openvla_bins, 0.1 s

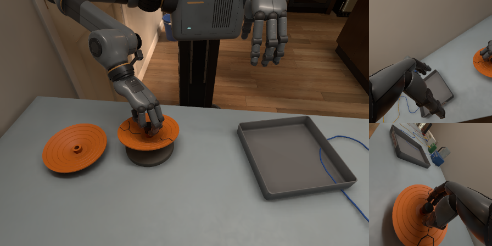R -103 5 595, -3 81 59, 75 41 -53, 41, tips 17 18 123, 26 75 124, 6 76 125, -13 40 66. L 156 -178 499, 0 68 73, -9 -73 68, 96, tips 17 13 122, 29 -106 123, 6 -107 125, -18 -107 121. Base. Camera 517, 0 -69 -73

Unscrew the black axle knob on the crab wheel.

129 128 128 128 151 144 110 128 128 128 128 128 128 128 128 128 128 128 128 128 128 128 128 128 128 255 128 128 128 128 128 128 128 128 128 128 128 128 128 128 128
